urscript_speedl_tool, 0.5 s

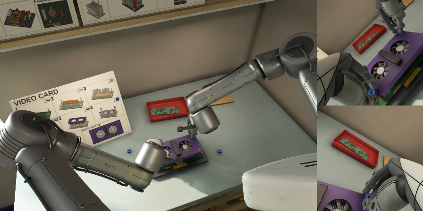R 118 830 637, 0 100 -1, -3 1 100, 7, tips 17 41 133, 26 63 135, 6 64 134, -11 47 60. L -30 830 507, -1 100 -1, 4 -1 -100, 9, tips 17 -39 134, 26 -63 135, 7 -64 135, -11 -47 60. Base. Camera 1734, -2 72 70, 100 3 0

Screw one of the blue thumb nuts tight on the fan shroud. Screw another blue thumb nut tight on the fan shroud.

speedl(in_tool([0.003, 0.004, 0.000, -0.01, 0.01, 2.24]), a=5) # right
rq_move(255) # right
set_thumb([-0.001, -0.003, 0.004]) # right
set_index([0.000, 0.000, 0.001]) # right
set_middle([0.000, 0.001, 0.002]) # right
set_ring([0.000, 0.000, 0.000]) # right
speedl(in_tool([-0.003, -0.001, 0.002, 0.00, 0.00, 2.26]), a=5) # left
rq_move(255) # left
set_thumb([0.000, -0.002, -0.002]) # left
set_index([0.000, 0.000, 0.000]) # left
set_middle([0.000, 0.000, 0.000]) # left
set_ring([0.000, 0.000, 0.000]) # left
set_base([0.000, 0.000, 0.000])
